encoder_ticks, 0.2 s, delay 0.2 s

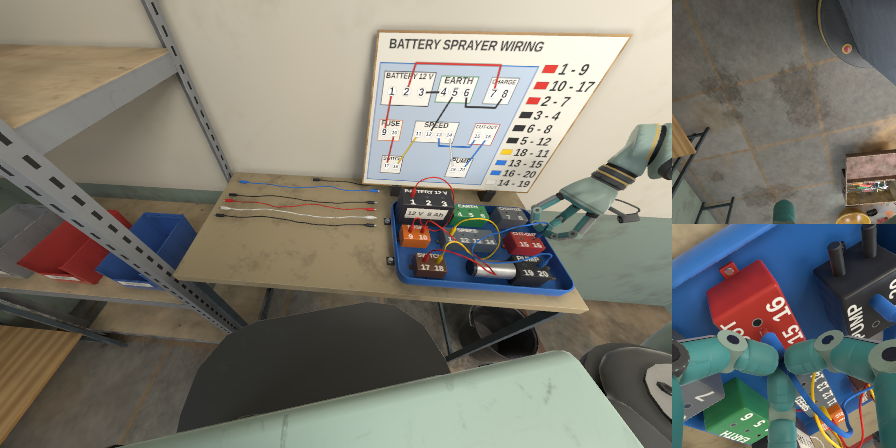R joints 72 82 -73 66 -115 127 11, 348 -581 83, -13 42 -90, -31 84 44, 6, tips 0 -13 131, 9 4 133, -9 4 133. L joints 167 79 -117 129 -121 165 -107, 220 382 326, 0 0 -100, 0 -100 0, 142, tips 0 82 147, 71 -41 147, -71 -41 147. Torso joints 350. Base. Head -10 50. Camera 99 -14 530, 63 -11 -77, -17 -99 0
2867,2982,1214,2804,740,3498,2169,6,0,-13,131,9,4,133,-9,4,133,3953,2949,715,3515,677,3920,832,142,0,82,147,71,-41,147,-71,-41,147,350,0,0,2048,1935,2618

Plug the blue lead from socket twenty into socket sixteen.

2845,2983,1217,2811,763,3461,2188,0,0,-9,129,0,0,127,0,0,127,3953,2949,716,3515,677,3920,832,142,0,82,147,71,-41,147,-71,-41,147,350,0,0,2048,1935,2618
